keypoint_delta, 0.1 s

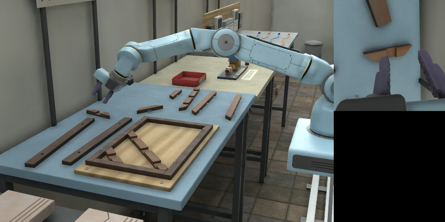R -229 456 1477, -54 84 6, -79 -53 30, 40. Base. Camera 530, 0 32 95, 100 1 0

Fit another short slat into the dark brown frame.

R497509516493497510491492492 B500500500
